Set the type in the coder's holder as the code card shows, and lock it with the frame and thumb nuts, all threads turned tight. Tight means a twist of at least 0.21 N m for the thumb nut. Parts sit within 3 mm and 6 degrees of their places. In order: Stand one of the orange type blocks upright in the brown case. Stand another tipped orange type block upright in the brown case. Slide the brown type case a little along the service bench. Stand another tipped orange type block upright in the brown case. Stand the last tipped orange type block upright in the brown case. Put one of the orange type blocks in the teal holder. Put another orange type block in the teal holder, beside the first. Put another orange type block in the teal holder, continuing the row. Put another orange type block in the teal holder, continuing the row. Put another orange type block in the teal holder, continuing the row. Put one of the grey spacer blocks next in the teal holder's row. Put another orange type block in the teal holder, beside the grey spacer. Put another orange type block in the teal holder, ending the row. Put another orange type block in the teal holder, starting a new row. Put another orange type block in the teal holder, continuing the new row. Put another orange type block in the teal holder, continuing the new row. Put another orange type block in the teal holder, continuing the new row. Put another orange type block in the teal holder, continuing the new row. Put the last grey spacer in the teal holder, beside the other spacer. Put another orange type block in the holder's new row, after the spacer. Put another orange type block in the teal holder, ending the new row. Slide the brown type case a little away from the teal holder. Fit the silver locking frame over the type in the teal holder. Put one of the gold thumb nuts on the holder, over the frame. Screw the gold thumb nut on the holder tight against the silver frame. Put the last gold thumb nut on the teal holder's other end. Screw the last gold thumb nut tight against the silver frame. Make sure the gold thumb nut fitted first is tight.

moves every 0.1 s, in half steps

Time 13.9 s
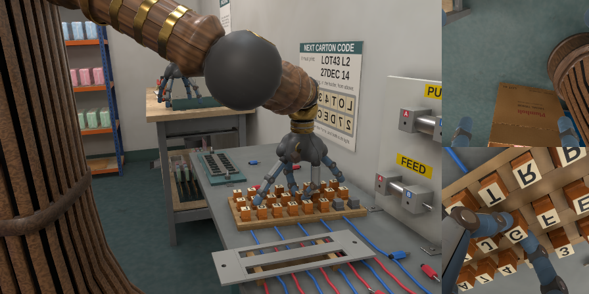C517 R549601460500600500459500591016t500483678i637500664m501518678r359500661e505509368 L447562651500600500593500463196t500610679i610500679m500390679r390500679e390407625

R480500503t500513493i492500505m499480488
R474502505t500514492i492500505m500480487
R472502507i492500505
R470502508i493500504m503480488
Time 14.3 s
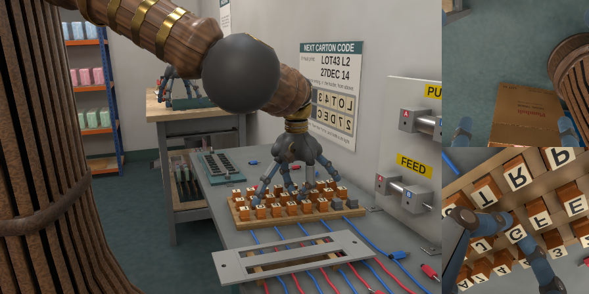C517 R546601461502600500460501591015t500482678i627500671m498517677r359499661e504510367 L447562651500600500593500463196t500610679i610500679m500390679r390500679e391407625

R467504510i493500504m504481488
R467504510i493500504r508501506
R467504510
R467504510i494500503m505482488r508501506
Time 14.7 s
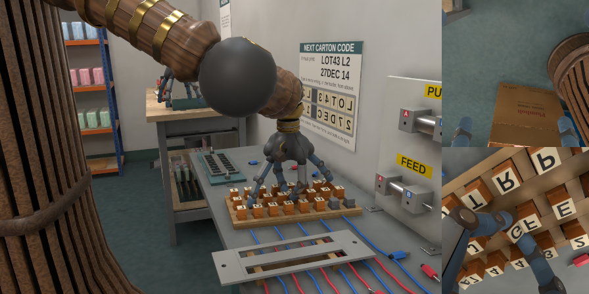C517 R541601462502600500460501592015t500481679i619500675m498516676r363500664e503511366 L447562651500600500593500463196t500610679i610500679m500390679r390500679e391407625

R469504510m506483489r508501506
R473502511502498504500m507484490r508500505
R471502511t499516491r508500505
R470502508t499516491r508500505e502500506
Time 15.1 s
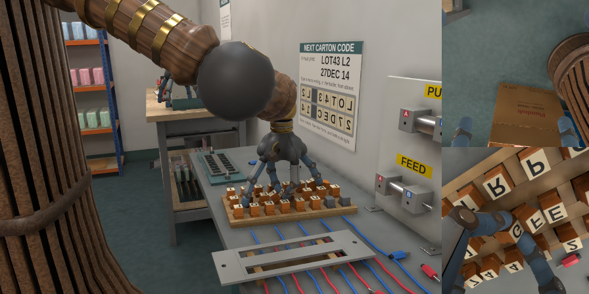C517 R537601464501600500459501591015t500481679i616500676m497515676r372500670e502512366 L447562651500600500593500463196t500610679i610500679m500390679r390500679e390407625

R472502509t499516491m508484490r508500504
R472502509t499516491r508500504
R472504505t499516491m506485492r507500504
R480508503
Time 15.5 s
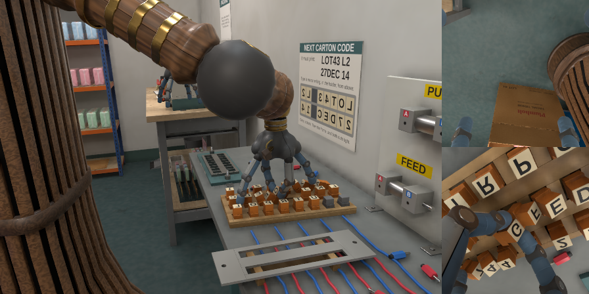C517 R534600465502600500459501591014t500480679i616500676m500514675r378499674e502512366 L447562651500600500593500463196t500610679i610500679m500390679r390500679e391407625

R490510499m500484491r506501503
R496510498
R498510496
hold
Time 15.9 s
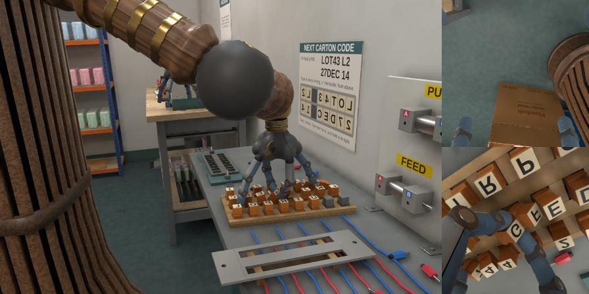C517 R534600465502600501459500591014t500480679i616500676m499514675r379499674e502512366 L446562651500600500593500463196t500610679i610500679m500390679r390500679e391407625

hold
R498502498
R500496498
R502490498
